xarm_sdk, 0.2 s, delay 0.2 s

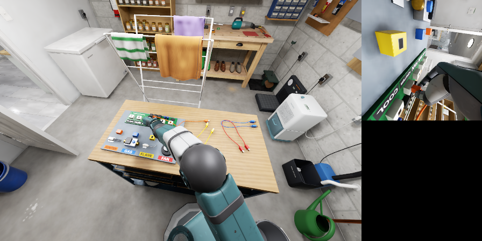R 94 757 64, 56 61 -56, -73 69 2, 0, tips 13 37 123, 17 58 126, 6 45 63. Base. Head 58 52. Camera -20 238 683, 33 52 -79, 85 -53 0
arm.set_servo_cartesian([93.5, 757.1, 64.1, 177.7, 56.0, -135.3])
arm.set_gripper_position(0)
arm.move_thumb(13.3, 36.9, 122.8)
arm.move_index(16.6, 57.6, 125.6)
arm.move_middle(6.2, 44.7, 62.9)
base.move(0.0, 0.0, 0.0)
head.move(58.0, 52.0)

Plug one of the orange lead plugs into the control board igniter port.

arm.set_servo_cartesian([94.5, 756.7, 66.4, 177.7, 56.2, -135.3])
arm.set_gripper_position(25)
arm.move_thumb(13.2, 33.0, 123.2)
arm.move_index(16.6, 60.8, 125.7)
arm.move_middle(6.2, 44.8, 62.8)
base.move(-0.1, 0.0, 0.0)
head.move(57.9, 52.0)
